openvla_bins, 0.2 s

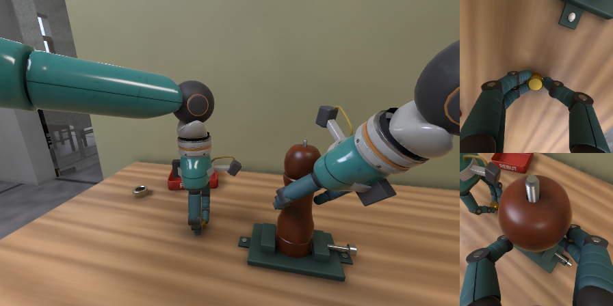R 113 71 341, -27 51 82, 91 -15 39, 57, tips 0 -38 146, 12 37 146, -12 37 146. L -63 139 429, 0 95 32, 2 32 -95, 17, tips 0 18 145, 12 -16 146, -12 -16 147. Base. Head 20 19. Camera 292, 0 -94 -33

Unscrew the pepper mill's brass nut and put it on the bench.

128 128 128 128 128 128 117 128 128 128 128 128 128 128 128 128 128 128 128 128 128 128 3 128 124 126 128 132 127 128 131 126 128 128 128 128 128
